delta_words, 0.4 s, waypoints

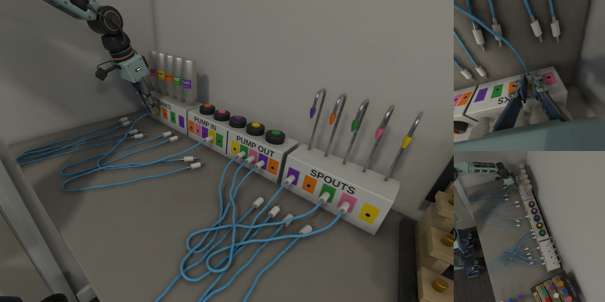R -245 299 760, 25 93 27, -74 0 67, 12. Base. Camera 1227, 3 52 85, 100 -6 0

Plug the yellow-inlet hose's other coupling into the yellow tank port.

R right 8 up 4 away 10 tipaway 2 tipright 1 close 12 B500500500
